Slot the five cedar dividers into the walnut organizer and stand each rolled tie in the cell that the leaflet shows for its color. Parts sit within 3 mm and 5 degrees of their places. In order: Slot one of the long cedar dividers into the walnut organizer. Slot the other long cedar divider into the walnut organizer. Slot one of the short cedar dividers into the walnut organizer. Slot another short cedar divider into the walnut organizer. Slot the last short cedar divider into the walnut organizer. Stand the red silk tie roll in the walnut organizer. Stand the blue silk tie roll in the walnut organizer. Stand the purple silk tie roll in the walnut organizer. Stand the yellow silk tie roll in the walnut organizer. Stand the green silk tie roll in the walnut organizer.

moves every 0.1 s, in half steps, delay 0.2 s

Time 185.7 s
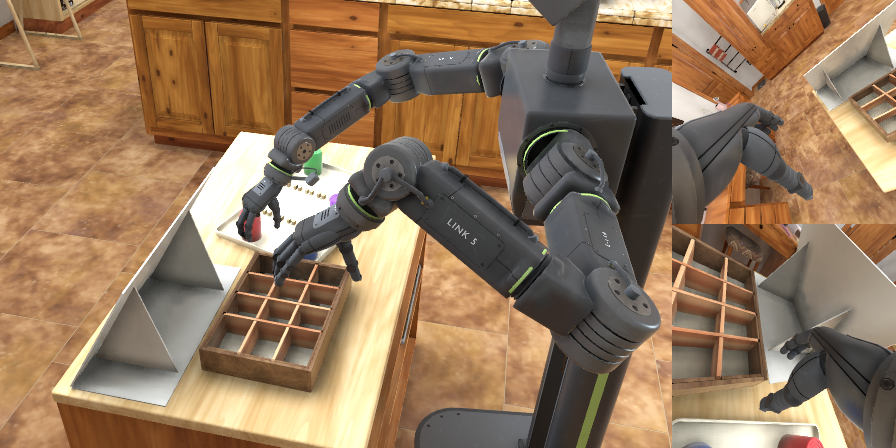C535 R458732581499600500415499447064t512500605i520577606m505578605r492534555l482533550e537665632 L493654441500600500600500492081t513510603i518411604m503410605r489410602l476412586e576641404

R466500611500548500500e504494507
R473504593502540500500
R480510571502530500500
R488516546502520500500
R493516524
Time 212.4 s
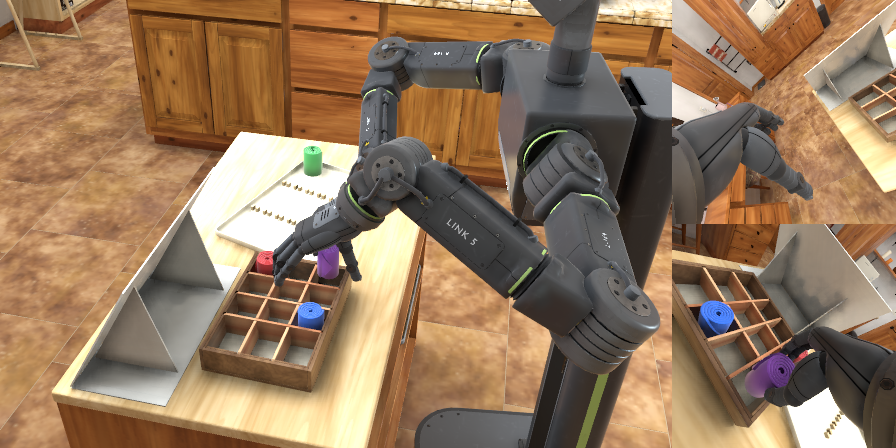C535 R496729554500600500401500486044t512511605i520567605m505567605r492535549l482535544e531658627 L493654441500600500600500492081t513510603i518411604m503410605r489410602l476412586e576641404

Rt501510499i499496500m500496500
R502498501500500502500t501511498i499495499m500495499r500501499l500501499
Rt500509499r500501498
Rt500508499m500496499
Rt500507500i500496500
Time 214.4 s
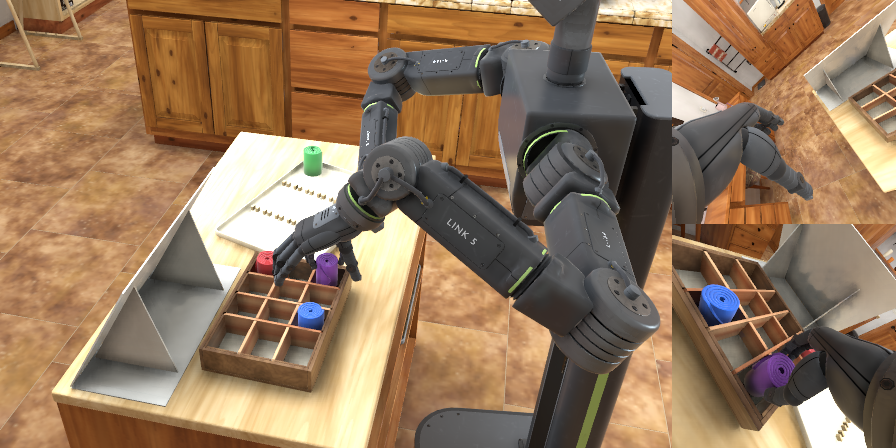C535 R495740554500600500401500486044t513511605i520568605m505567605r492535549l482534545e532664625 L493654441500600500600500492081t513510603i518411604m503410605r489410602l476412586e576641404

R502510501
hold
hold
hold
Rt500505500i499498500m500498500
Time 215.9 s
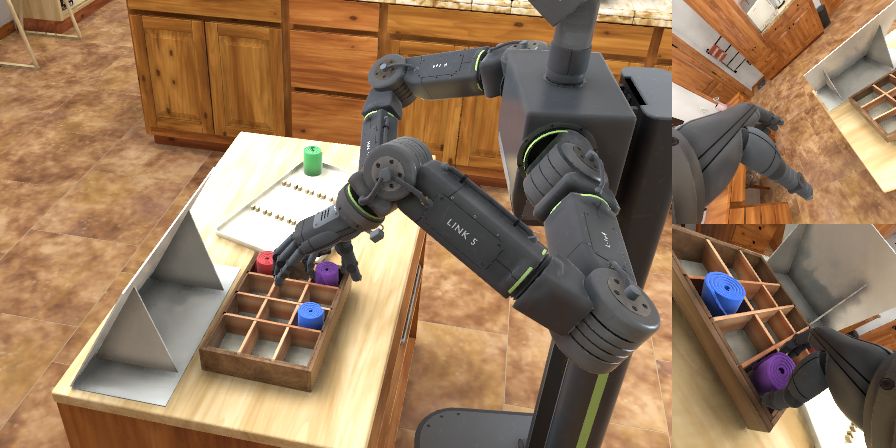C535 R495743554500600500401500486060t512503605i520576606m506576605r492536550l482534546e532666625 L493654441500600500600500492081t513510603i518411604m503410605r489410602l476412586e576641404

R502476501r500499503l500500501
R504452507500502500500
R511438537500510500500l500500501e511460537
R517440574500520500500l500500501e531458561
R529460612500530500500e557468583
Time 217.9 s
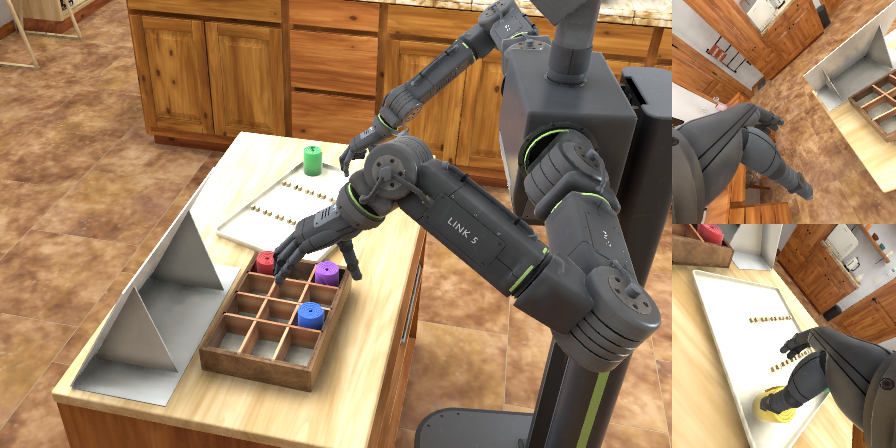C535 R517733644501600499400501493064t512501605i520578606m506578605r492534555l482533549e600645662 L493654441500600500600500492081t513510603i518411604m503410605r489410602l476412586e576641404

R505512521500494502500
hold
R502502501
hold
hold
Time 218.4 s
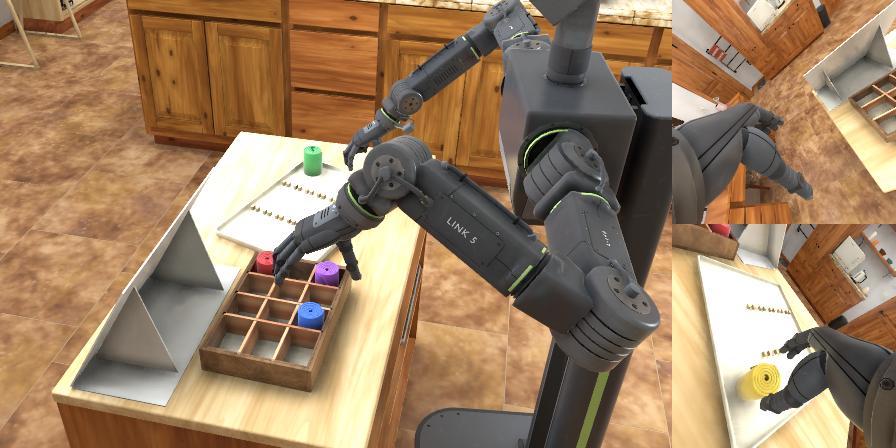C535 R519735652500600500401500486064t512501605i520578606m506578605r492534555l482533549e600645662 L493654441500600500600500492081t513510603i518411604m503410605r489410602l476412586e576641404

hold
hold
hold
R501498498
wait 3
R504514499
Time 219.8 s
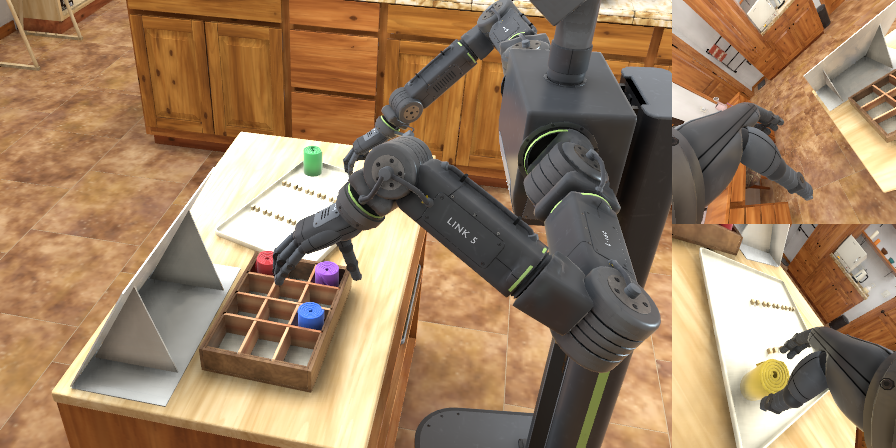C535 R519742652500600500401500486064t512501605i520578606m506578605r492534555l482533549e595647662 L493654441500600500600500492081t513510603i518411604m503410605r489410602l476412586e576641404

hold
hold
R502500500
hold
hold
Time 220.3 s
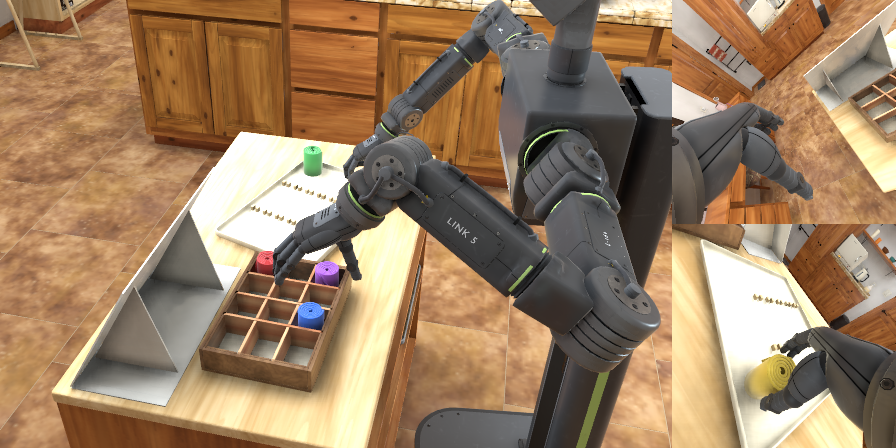C535 R519745652500600500401500486064t512501605i520578606m506578605r492534555l482533549e593648662 L493654441500600500600500492081t513510603i518411604m503410605r489410602l476412586e576641404

Rt500505500i500495500m500494500
Rt500511500i500490500m500489500
Rt500504500i499499500m500498500
Rt501515499i499494500m500494499r500500499l500500499
Rt502527495i499488499m499487497r500500497l500500498
Rt503534491i499482498m499483496l501500498
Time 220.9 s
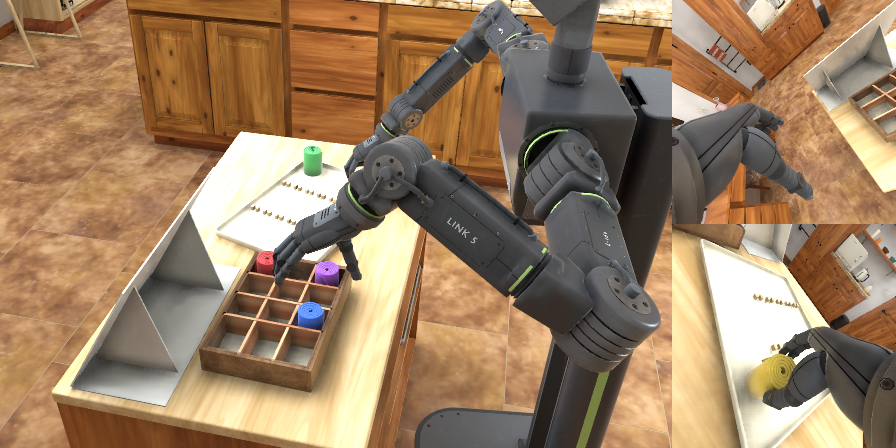C535 R519745652500600500401500486050t513509605i520572606m506572605r492534555l482533549e593648662 L493654441500600500600500492081t513510603i518411604m503410605r489410602l476412586e576641404

R502486500t502531492l501501498
R502464500i499482497m500482496r500500498l501501498
R502436500t501523495i499486498m500486497r500500498
R502412500t501516497i500491499m500491499r500500498l500500498
R499400488500500500500t500511498i500495499m500494499r500500498e558486494
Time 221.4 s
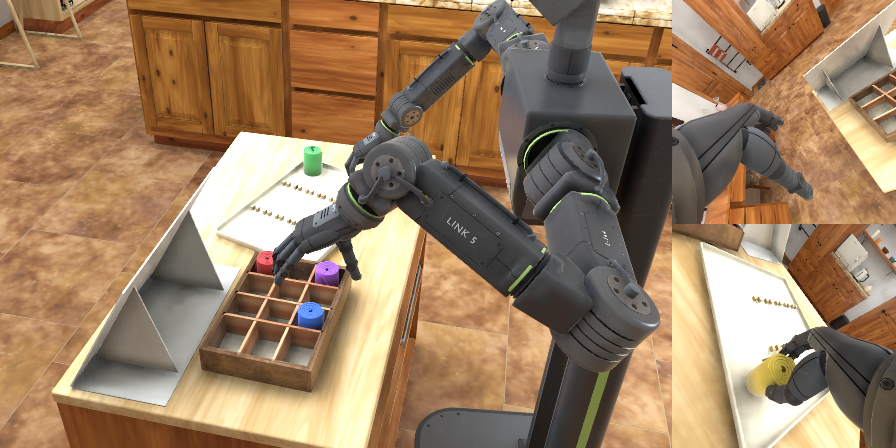C535 R519740652500600500401500486040t513514604i520567605m505567605r492534551l483534546e597646662 L493654441500600500600500492081t513510603i518411604m503410605r489410602l476412586e576641404

R491398469t500507499i500497500m500496500r500500498l500500498e548492493
R477420438t500504500i500498500m500498500r500501498e516500498
R462452400t500502500i500499500
R449480372t500501500i500499500m500499500r499501500l500500501
R443492355t500501500i500501500r499500502l500500502
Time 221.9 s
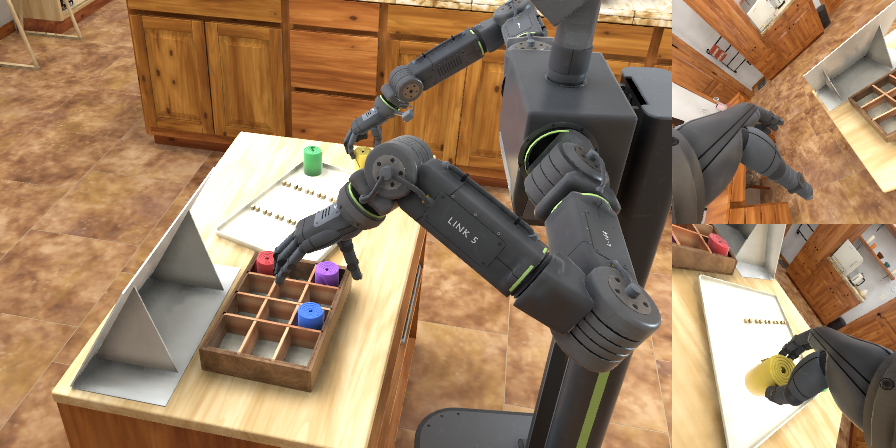C535 R516722643500600500401500486042t512513605i520567605m505567605r492535548l482534544e603645662 L494654441500600500600500492081t513510603i518411604m503410605r489410602l476412586e576641404

R442496349t500501500r500500503
R443498347t500502500l500499502e365510487
R443498347t500506499i500498500m500498499e356512474
R442498349t500508499i500497500m500496499r500500499l501500500e351512461
R442498349t501510499i500496500m500495499r500500498l500501498
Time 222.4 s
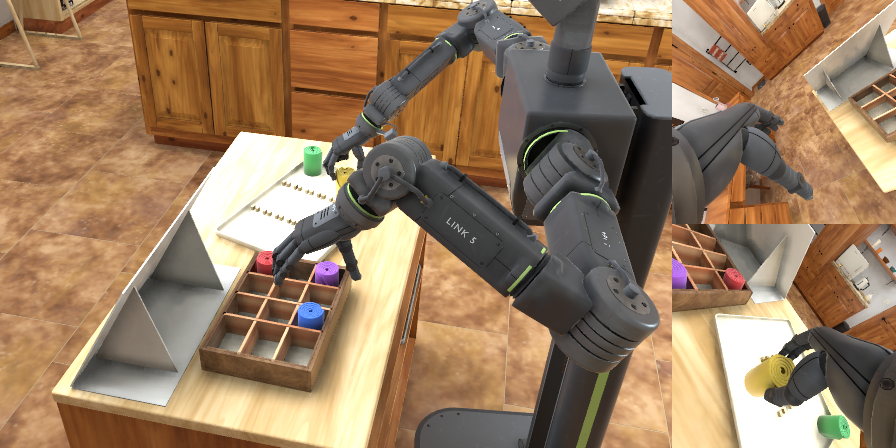C535 R503722612500600500401501486045t512511605i520569605m505568606r492535551l482533546e578647661 L493654441500600500600500492081t513510603i518411604m503410605r489410602l476412586e576641404

R442498349
R444498349i499495500m500494499r500500498
R444498349l500501498e366522404
R444498349t500508499r499501498e376520394
R444496349i500496499m500495499e386516383
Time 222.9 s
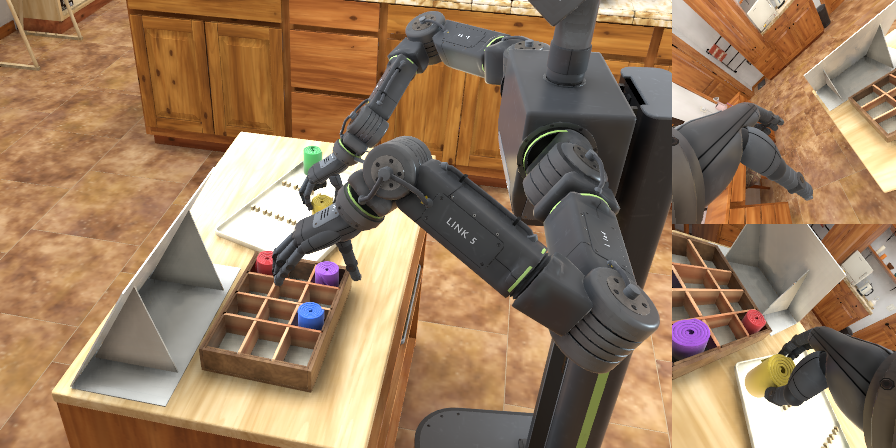C535 R490722581501600500401501486043t513512605i520568606m506568605r492535549l482535544e548652646 L493654441500600500600500492081t513510603i518411604m503410605r489410602l476412586e576641404

R445498353t500507499i500497499m500496499r500501500e401520377
R449500360t500506499l501499501e418520380
R456510381i500498500m500497499r500500501e437522390
R465524405t500505500r500499502l500499502
R477534438
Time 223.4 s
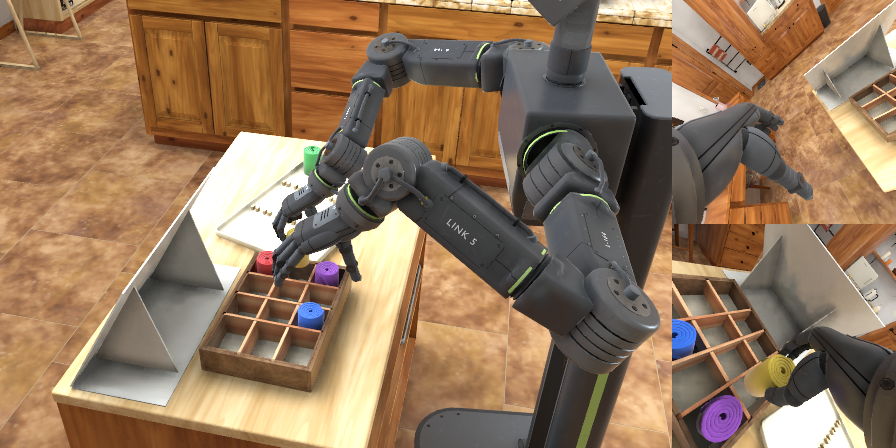C535 R478723550501600500401501486043t512511604i520568605m506567605r492536548l482534544e527655622 L493654440500600500600500492081t513510603i518411604m503410605r489410602l476412586e576641404

R488534466t500507500l500500501
R495528489t501508499m500496500
Rt501509499i500497500r500501499
Rl500500499
Rt500507499
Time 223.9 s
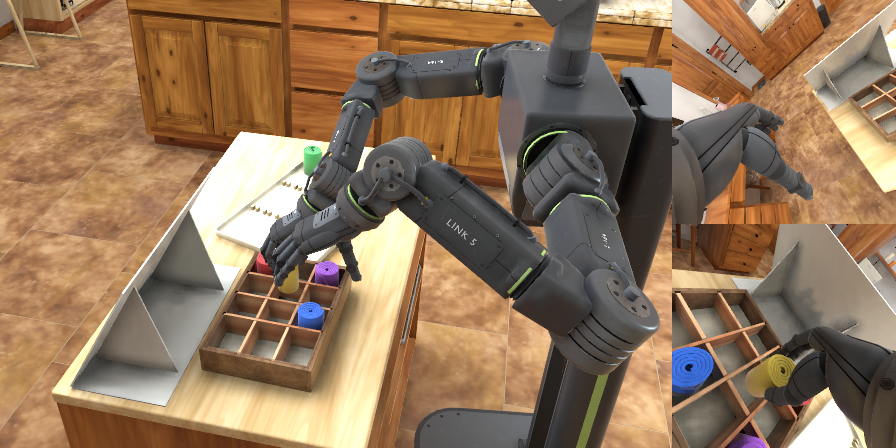C535 R475729542500600500401500486043t513512604i520568605m506568605r492535550l482534545e524660613 L493654441500600500600500492081t513510603i518411604m503410605r489410602l476412586e576641404

R502500501
Rt500506500
Ri499497500m500496499l501500501
Rt500506500r500499501
Rt500506499i499498500m500497499
Ri500498500
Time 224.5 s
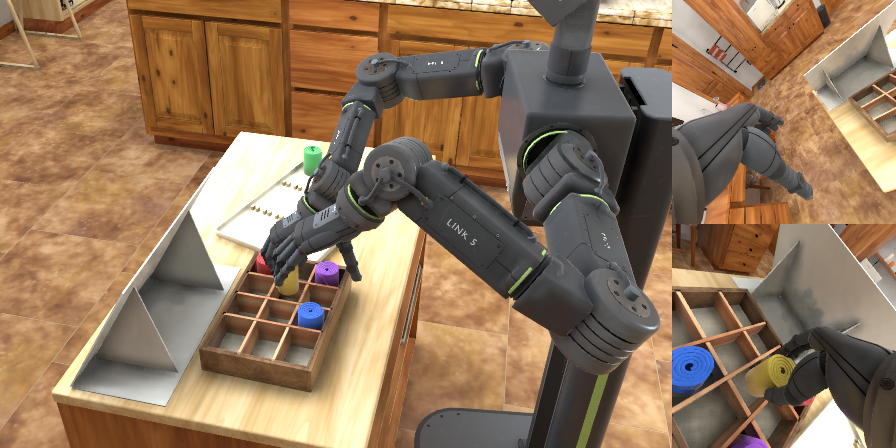C535 R475729542500600500401500486044t513511605i520568605m506567605r492535549l482534545e524660613 L493654441500600500600500492081t513510603i518411604m503410605r489410602l476412586e576641404

Rt500507499
Rt500508499i500497499m500496499
Rt501509499m500495499r500501499l500500499
R501498504i500496500
Rt501508499
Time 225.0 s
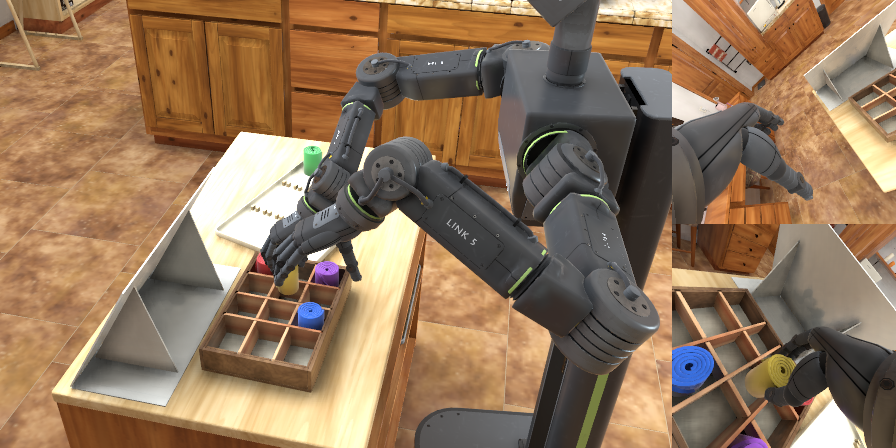C535 R475729542500600500401500486043t513512604i520568605m506568605r492535550l482534545e524660613 L493654441500600500600500492081t513510603i518411604m503410605r489410602l476412586e576641404

hold
Rt500507500i499497500
Rt500506500m500496500
hold
R502502501
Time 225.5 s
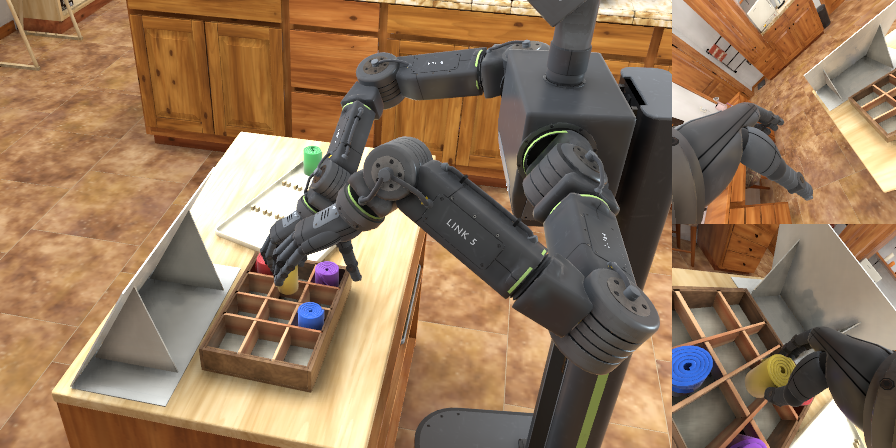C535 R475729542500600500401500486043t513511605i520568606m506567605r492536549l482534544e524660613 L493654441500600500600500492081t513510603i518411604m503410605r489410602l476412586e576641404

R504518501i500498500m500497499l500500501
R506538501r500499501
R504556501t500506499
R504564501t500507499e504532483
R503556503m500496499
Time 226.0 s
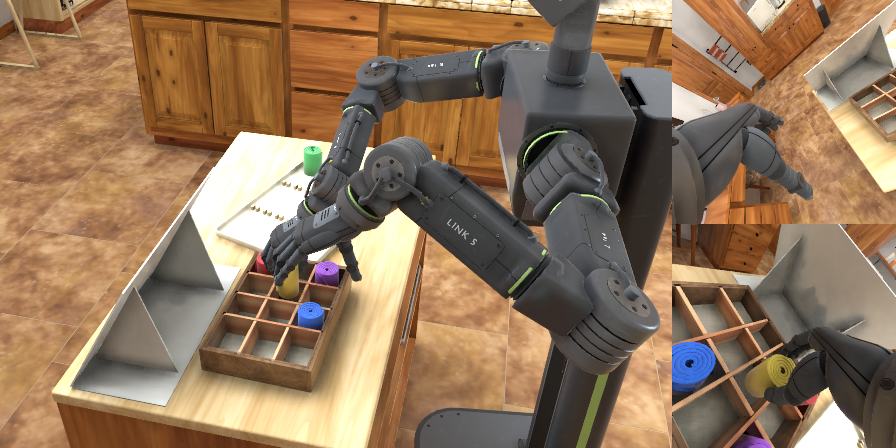C535 R475734542500600500401500486044t513511605i520568606m506568605r492535550l482534545e525664612 L493654441500600500600500492081t513510603i518411604m503410605r489410602l476412586e576641404

R502542501t500508499i500497499r500501499
R502524501m500495499l500500499
hold
hold
hold
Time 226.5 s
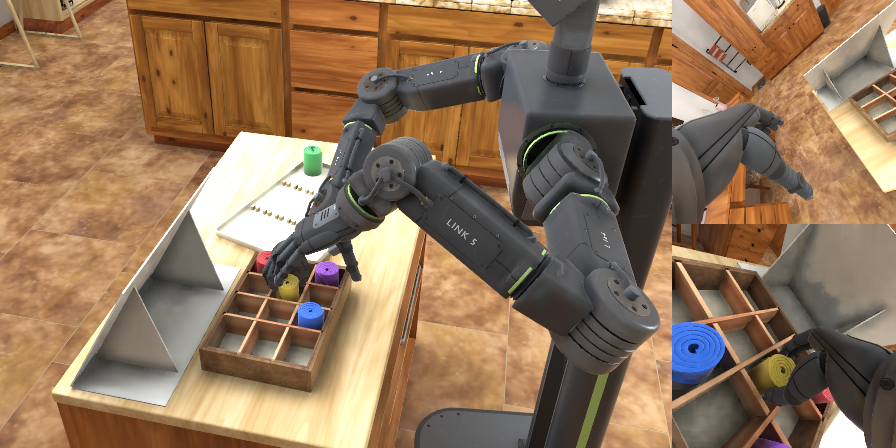C535 R475743542500600500401500486043t513512604i520568605m506568605r492536549l482534544e526668610 L493654441500600500600500492081t513510603i518411604m503410605r489410602l476412586e576641404

Rt500506499m500496499
hold
Rt500506500
Rt500507500
hold
hold
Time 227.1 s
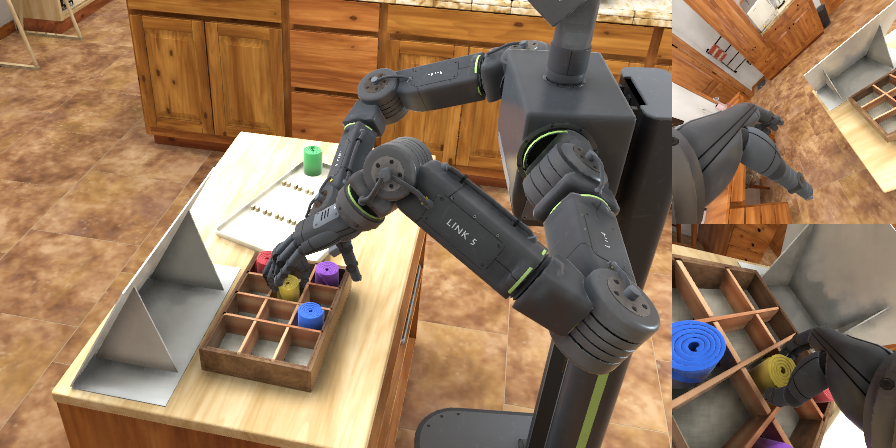C535 R475743542500600500401500486044t513511604i520568605m506567605r492536549l482534544e526668610 L493654441500600500600500492081t513510603i518411604m503410605r489410602l476412586e576641404

Rt500504500i500499500m500498500
Rt500500499i500499500m500499500
Rt500499500i500501500m500501500
Rt500499500i500502500m500502500
Rt500498500i500503500m500503500
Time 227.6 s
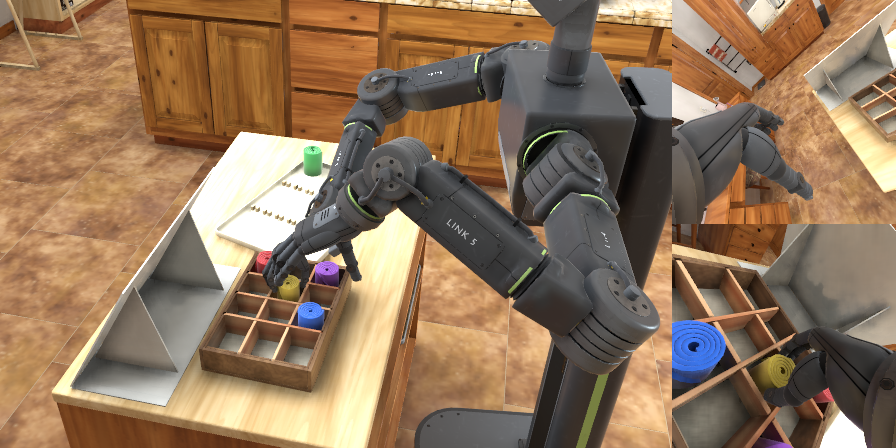C535 R475743542500600500401500486046t513510604i520568605m506568605r492536549l482534544e526668610 L493654441500600500600500492081t513510603i518411604m503410605r489410602l476412586e576641404

Rt500498500i500503500m500503500
Rt500492500i500508500m500508500r500499502l500500501
Rr500498503
Rr500499502l501499504
Rr500500502
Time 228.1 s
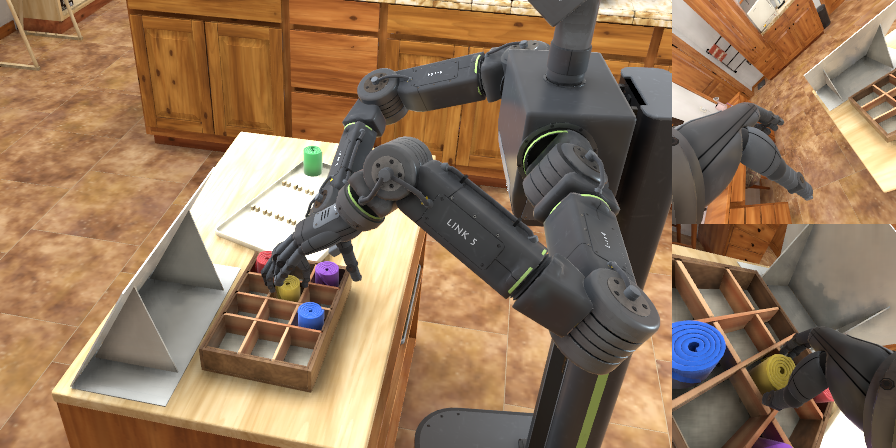C535 R475743542500600500401500486061t512503605i520576605m506576605r492534551l482534545e526668610 L493654441500600500600500492081t513510603i518411604m503410605r489410602l476412586e576641404

R502486501r500500502l500499503
R502462501
R499444521500502500500r500500502l500500502
R495438557500504500500
R488448599500508500500r500500502e519456574
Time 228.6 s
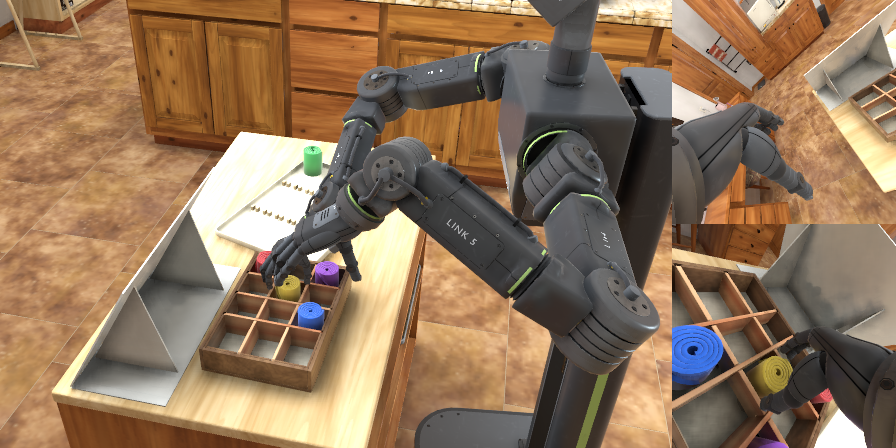C535 R475738542500600500401500486064t512501604i520578605m506578605r492534553l482533549e525666611 L493654441500600500600500492081t513510603i518411604m503410605r489410602l476412586e576641404

R487468635500510500500e536460592
R485486656500512500500e548464598
R488494665500512500500
R490498669500512500500
R493498670500514500500
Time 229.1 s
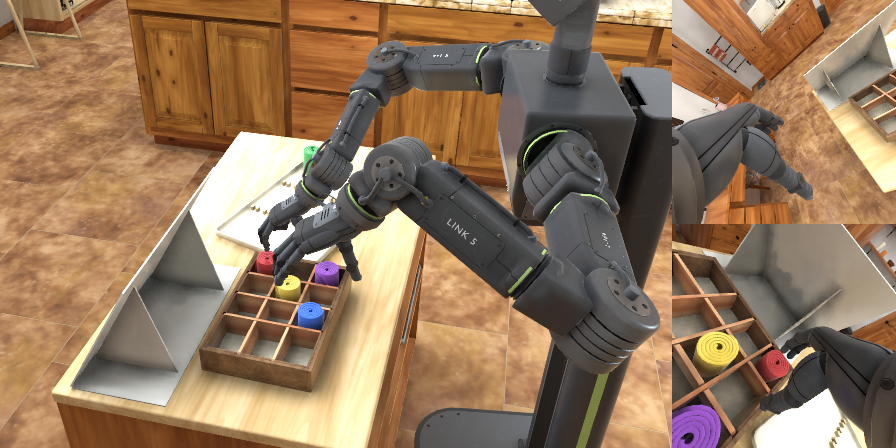C535 R472732569500600500400500493064t512501604i520578605m506578605r492534555l482533550e533658630 L493654441500600500600500492081t513510603i518411604m503410605r489410602l476412586e576641404

R497498671500514500500e567474575
R501498670500514500500
R505498669500514500500
R509500670502514500500
R511498670502514500500
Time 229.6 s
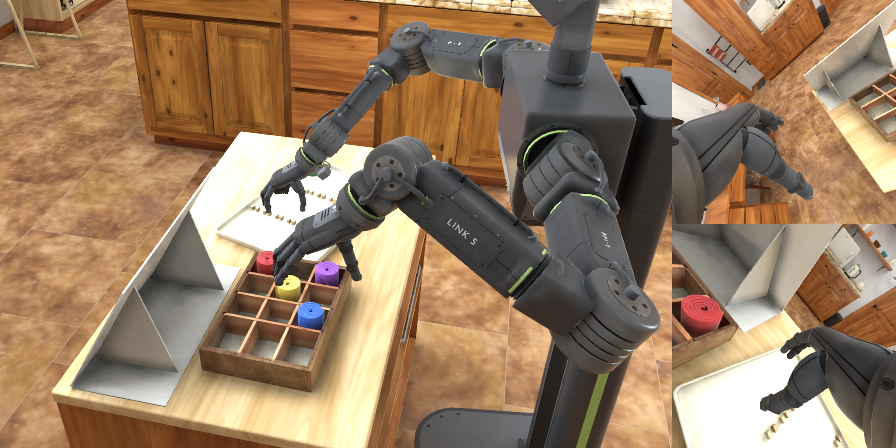C535 R471732604500600500400500503064t512501604i520578605m506578605r492534555l482533550e548653646 L493654441500600500600500492081t513510603i518411604m503410605r489410602l476412586e576641404

R515498669500514500500e558480538
R519498668500514500500e551480531
R523498667500514500500e543482525
R527498666500512500500e542486521
R531498667500514500500e535492516
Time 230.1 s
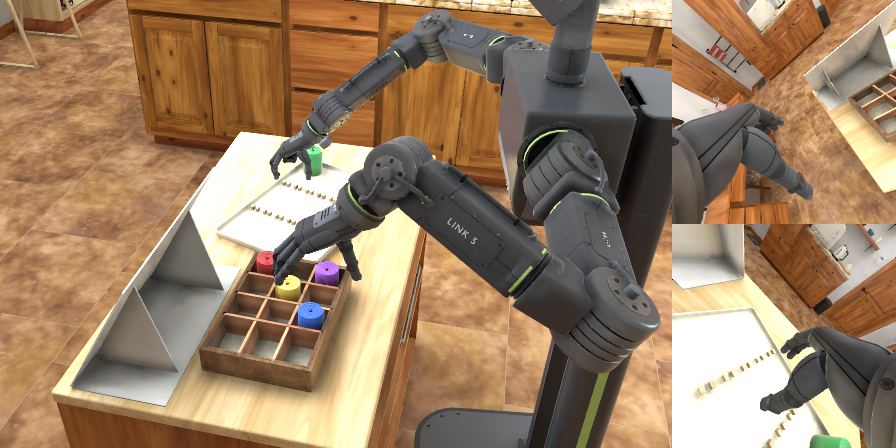C535 R474732640500600500401500513064t512501604i520578605m506578605r492534555l482533550e560650654 L493654441500600500600500492081t513510603i518411604m503410605r489410602l476412586e576641404

R532498663502514501500e527498512
R535496656502514501500
R535498640502510501500
R532502618502510501500
R525508589
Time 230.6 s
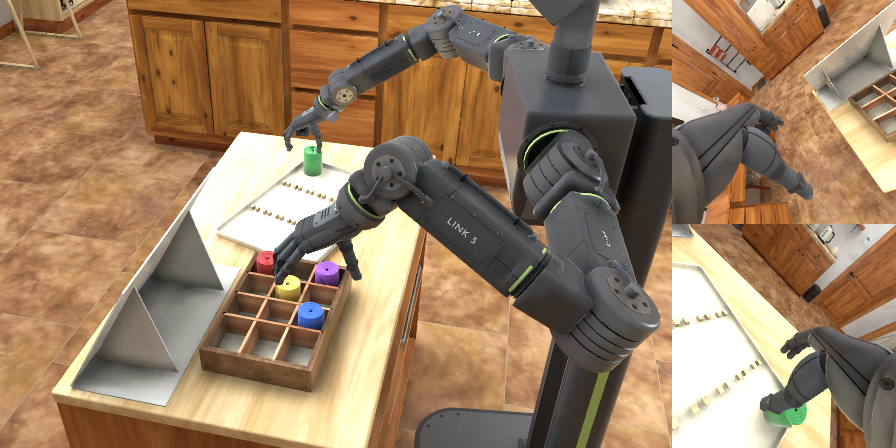C535 R481732673500600500402500522064t512501604i520578605m506578605r492534555l482533550e566650657 L493654441500600500600500492081t513510603i518411604m503410605r489410602l476412586e576641404

R518516557
R509516531500502500500
R505512513
hold
hold
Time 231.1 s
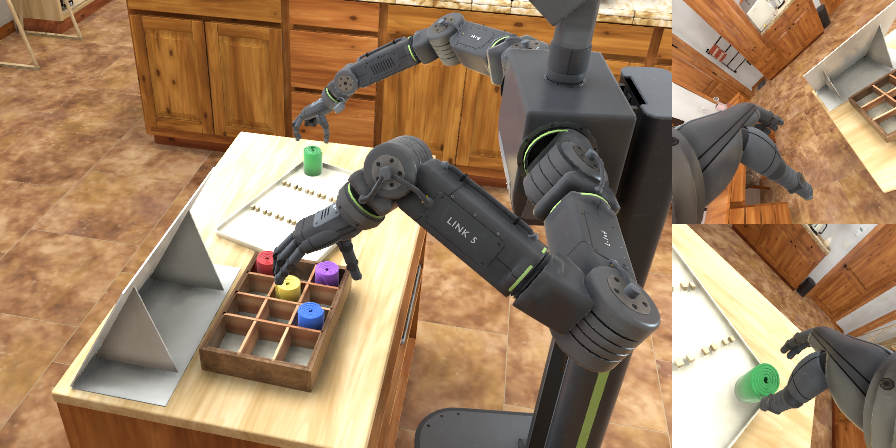C535 R484734686500600500403500525064t512501604i520578605m506578605r492534555l482533550e567654656 L493654441500600500600500492081t513510603i518411604m503410605r489410602l476412586e576641404

R502498500
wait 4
R501498496
hold
hold
hold
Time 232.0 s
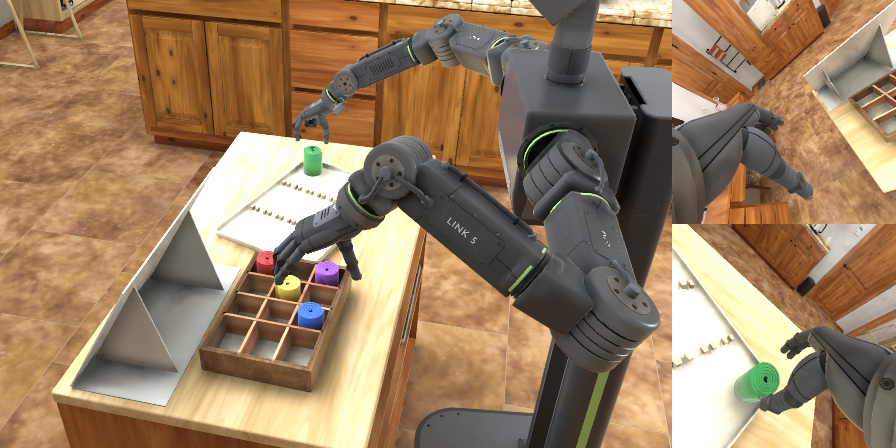C535 R484735685500600500403500525064t512501604i520578605m506578605r492534555l482533550e566654656 L493654441500600500600500492081t513510603i518411604m503410605r489410602l476412586e576641404

hold
R502514500
R502530500
R502542500
R502546500
R502538500
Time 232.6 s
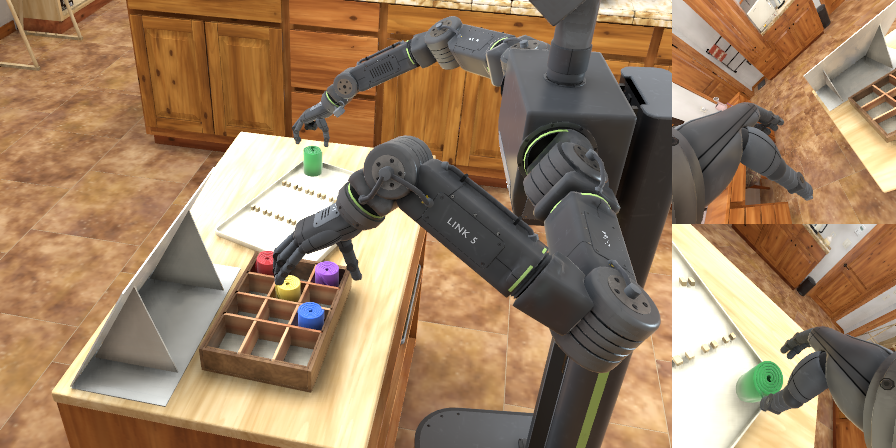C535 R484739685500600500403500525064t512501604i520578605m506578605r492534555l482533550e565657655 L493654441500600500600500492081t513510603i518411604m503410605r489410602l476412586e576641404

R502528500
R502516500
hold
hold
hold
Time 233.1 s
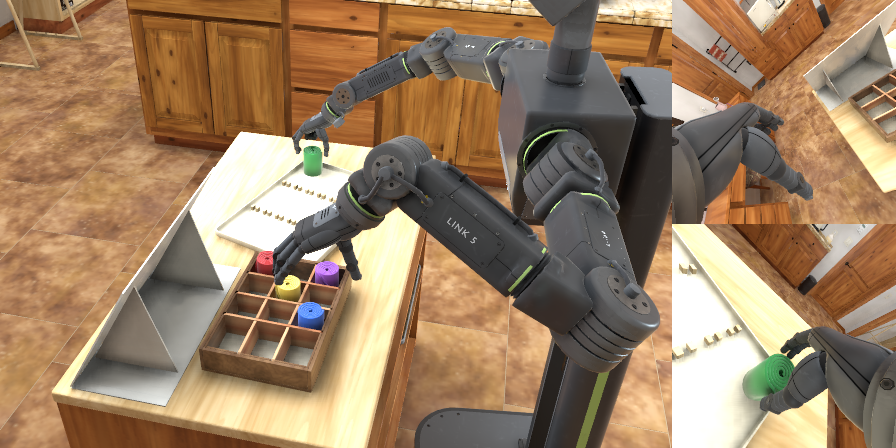C535 R484745685500600500403500525064t512501604i520578605m506578605r492534555l482533550e563661653 L493654441500600500600500492081t513510603i518411604m503410605r489410602l476412586e576641404

R502498500t500503500i500495500m499497500
Rt500508500i500493500m499491500
Rt500511500i500493500m500490500
Rt500505500i500494500m500495500
Rt500499500i500499500m500499500
Rt501512499i499494500m500494499r500500499l500500499
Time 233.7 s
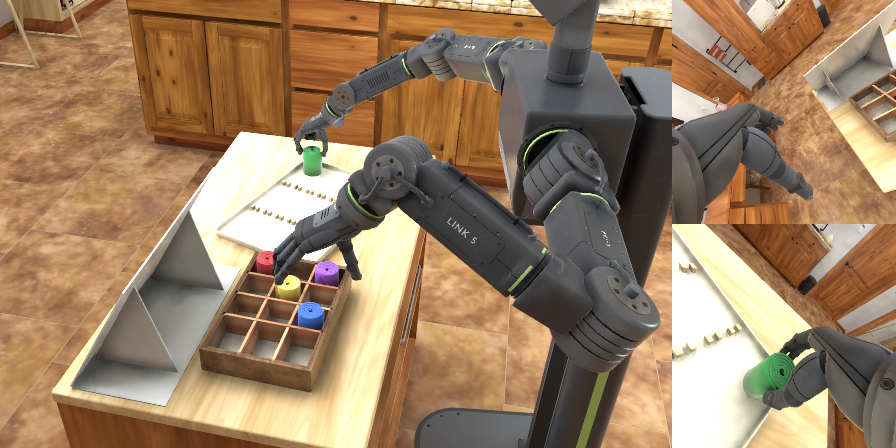C535 R484745685500600500403500525050t513508605i520570605m505570605r492534555l482533550e563661653 L493654441500600500600500492081t513510603i518411604m503410605r489410602l476412586e576641404

Rt502527495i499488499m500488497r500500497l500500498
Rt503535491i499483498m500484496l501500498
R502494500t502530493i499485498l501500498
R502474500t501526494i499484498r499500498l501500498
R502450500t500519497i499489499m499489498r499500498
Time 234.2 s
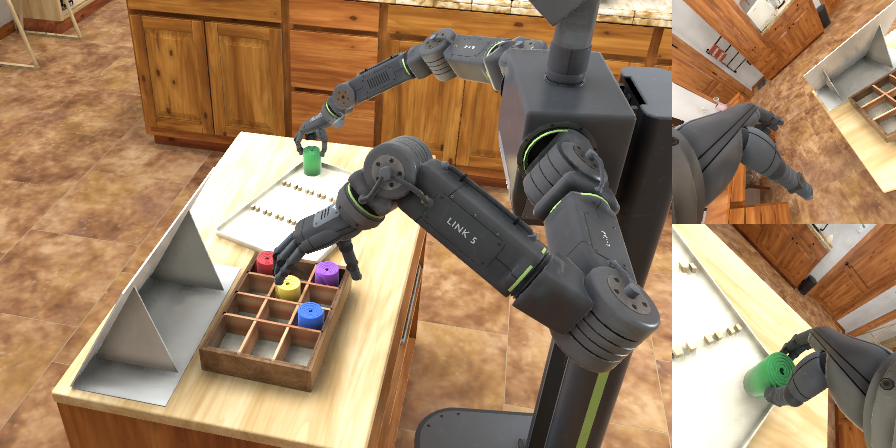C535 R484745685500600500403500525042t513513604i520568605m506568605r492534553l483533548e563661653 L493654441500600500600500492081t513510603i518411604m503410605r489410602l476412586e576641404

R502422500t500513498i499493499m499493499r500500498l500500498e517440521
R503404495t500507500i499496500m500496500r500500498l500500498e524432523
R499398480t500504500i500498500m500498500r500500498e530434522
R495404454500498500500t500503500i500499500r500501498l500501499e533444519
R488434414500494500500t500503500m500499500r500501499e526462512
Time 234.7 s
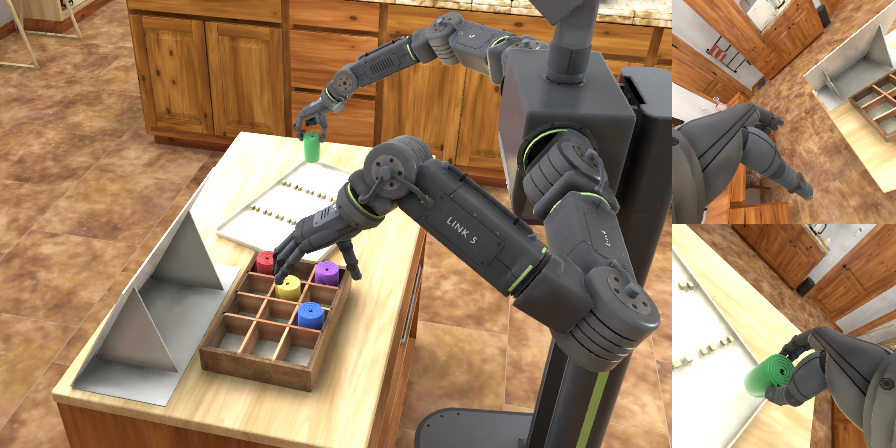C535 R484730685500600500403500525042t512512605i520566605m505566605r492534550l482533545e568650657 L493654441500600500600500492081t513510603i518411604m503410605r489410602l476412586e576641404

R479464377500490500500t501502500i500499500r500501501l500501501
R473486352500488498500t501502500i501500500r500500502
R471494340500488498500t500501500m500499500r500500503l500500502
R472496338498488500500t500504500i500499500
R472498338498490500500t500507499i499497500m500497499r500500501
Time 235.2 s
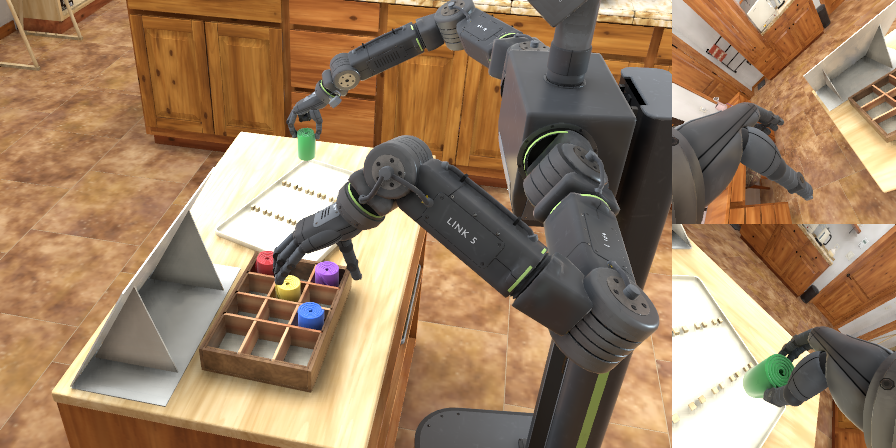C535 R479722661501600501402500519045t513510605i520567605m505567606r492535551l482534546e569645658 L493654441500600500600500492081t513510603i518411604m503410605r489410602l476412586e576641404

R475498340498488500500t500509499m500496499r500500499l500500499e443498476
R473498340498488500500t500509499i500496500m500495499r500500498l500500498
R473498340500488500500
R473500340500488500500t500507499m500496499r500500498l500501498
R473498340498488500500t500506499i499497499m500497499r500501498e420510449
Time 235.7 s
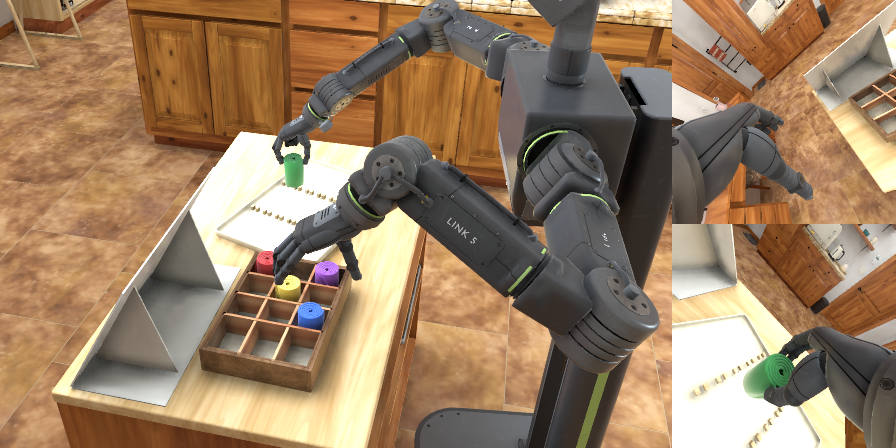C535 R473722627501600501401501511044t513511605i520567606m505567606r492535550l482534545e558645653 L493654441500600500600500492081t513510603i518411604m503410605r489410602l476412586e576641404

R473500340498488500500t500505499r500501499l501500500e415508438
R473498340499488502500t500505500i500498500r500500501e416508431
R473498342499488502500i500498500e413510420
R473500342498488500500t500506500l500500501
R473498342500488500500t500507500
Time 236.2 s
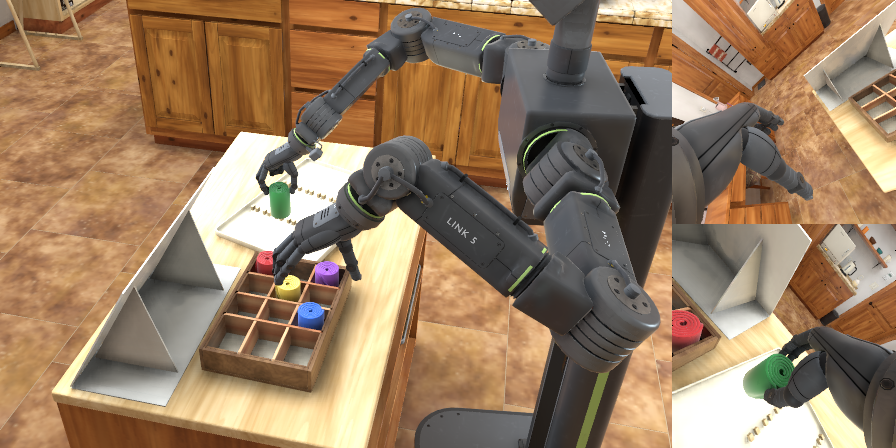C535 R466722594500600500400500502044t513510604i520567605m505567605r492535549l482534545e540647641 L493654441500600500600500492081t513510603i518411604m503410605r489410602l476412586e576641404

R473498342500488500500t501508500i500497500r499500499
R475498342500488500500m500496499l500500499e430514385
R475498342499488502500r500501499e436514377
R473498344499488502500t500508499i499496499r500501499e445514373
R475500350499490502500e458518374
